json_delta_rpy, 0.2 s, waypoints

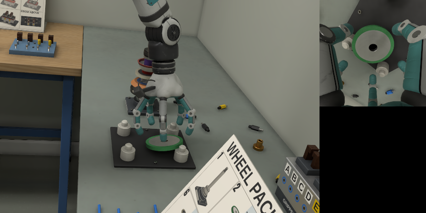R 601 -166 889, 5 -22 -97, 59 79 -15, 116, tips 0 -66 146, 63 -20 147, 39 54 146, -39 54 146, -63 -20 147. Base. Camera 45 -884 1384, 53 73 -43, 84 -53 14

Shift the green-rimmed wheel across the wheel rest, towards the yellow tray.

{"arm": {"position": {"x": 2.5, "y": -4.6, "z": -15.7}, "rotation": {"roll": 0.3, "pitch": 0.3, "yaw": 0.7}, "thumb": {"thumb_x": 0.0, "thumb_y": -0.2, "thumb_z": 0.0}, "index": {"index_x": -0.3, "index_y": 0.0, "index_z": -0.1}, "middle": {"middle_x": 0.6, "middle_y": -0.3, "middle_z": 0.6}, "ring": {"ring_x": -0.6, "ring_y": -0.3, "ring_z": 0.6}, "little": {"little_x": 0.3, "little_y": 0.0, "little_z": -0.1}}}
